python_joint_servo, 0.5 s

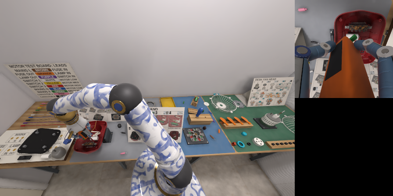R joints -34 35 29 84 -18 66 18, 366 413 1047, 0 -1 -100, 66 75 -1, 42, tips 0 -25 146, 24 15 146, -28 17 147. Torso joints 586. Base. Head -15 45. Camera 19 131 1612, 68 -18 -71, -26 -97 0
arm.servo_j([-0.593, 0.613, 0.510, 1.472, -0.318, 1.149, 0.314])
arm.gripper.move(0.042)
arm.move_thumb(0.000, -0.025, 0.146)
arm.move_index(0.024, 0.015, 0.146)
arm.move_middle(-0.028, 0.017, 0.147)
torso.move(0.586)
base.move(0.000, 0.000, 0.000)
head.move(-0.263, 0.787)

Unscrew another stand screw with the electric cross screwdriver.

arm.servo_j([-0.618, 0.644, 0.500, 1.461, -0.331, 1.113, 0.345])
arm.gripper.move(0.026)
arm.move_thumb(0.000, -0.009, 0.139)
arm.move_index(-0.002, 0.003, 0.133)
arm.move_middle(0.000, 0.004, 0.134)
head.move(-0.260, 0.786)
